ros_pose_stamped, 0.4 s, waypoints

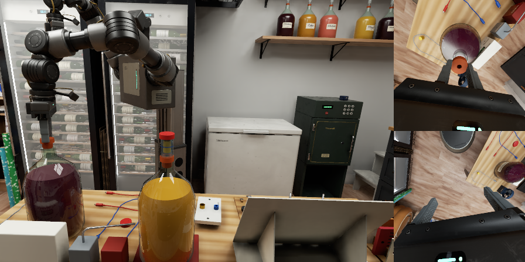R 450 -76 650, 0 0 -100, 0 100 0, 110. L 578 363 351, 4 -2 -100, 29 96 -1, 34. Base. Camera 648 1230 572, -61 -76 -25, -78 62 3
right_pose: {position: {x: 0.4495, y: -0.0762, z: 0.6504}, orientation: {x: 0.000, y: 1.000, z: 0.000, w: 0.000}}
right_gripper: {position: 0.1100}
left_pose: {position: {x: 0.5777, y: 0.3629, z: 0.3513}, orientation: {x: 0.149, y: 0.989, z: -0.007, w: 0.020}}
left_gripper: {position: 0.0341}
base: {forward: 0.0000, left: 0.0000, turn_left: 0.000}

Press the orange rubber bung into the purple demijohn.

right_pose: {position: {x: 0.4508, y: -0.0754, z: 0.6499}, orientation: {x: 0.000, y: 1.000, z: 0.000, w: 0.000}}
left_pose: {position: {x: 0.5785, y: 0.3634, z: 0.3409}, orientation: {x: 0.152, y: 0.988, z: -0.009, w: 0.019}}
left_gripper: {position: 0.0247}
